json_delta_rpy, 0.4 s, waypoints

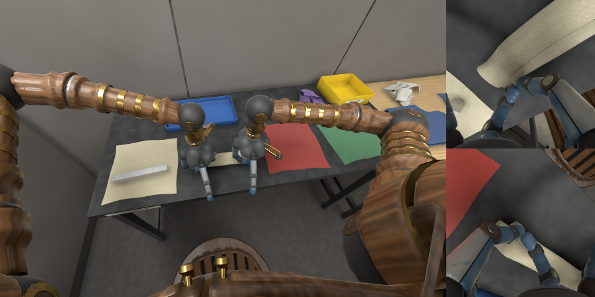R 469 -182 31, -1 0 -100, 13 99 0, 0, tips 0 -5 175, 140 0 161, 0 14 176, -140 0 161. L 470 15 31, -1 0 -100, 14 -99 0, 0, tips 0 5 176, 141 0 160, -1 -13 174, -139 0 161. Base. Head -10 54. Camera 108 -14 653, 58 -10 -81, -17 -99 0

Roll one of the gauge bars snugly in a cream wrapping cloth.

{"right": {"position": {"x": -4.3, "y": -1.3, "z": -6.0}, "rotation": {"roll": 0.0, "pitch": 0.0, "yaw": 0.5}, "thumb": {"thumb_x": 0.0, "thumb_y": 11.9, "thumb_z": -8.0}, "index": {"index_x": -0.6, "index_y": 0.0, "index_z": 1.4}, "middle": {"middle_x": 0.2, "middle_y": -15.2, "middle_z": -9.1}, "ring": {"ring_x": 0.0, "ring_y": 0.0, "ring_z": 0.6}}, "left": {"position": {"x": -3.9, "y": 0.7, "z": -6.0}, "rotation": {"roll": -0.1, "pitch": -0.1, "yaw": -0.9}, "thumb": {"thumb_x": 0.0, "thumb_y": -12.0, "thumb_z": -8.1}, "index": {"index_x": -0.3, "index_y": 0.0, "index_z": 0.3}, "middle": {"middle_x": 0.4, "middle_y": 12.1, "middle_z": -7.1}, "ring": {"ring_x": -0.7, "ring_y": 0.0, "ring_z": -0.6}}, "base": {"forward": 0.0, "left": 0.1, "turn_left": 0.0}}
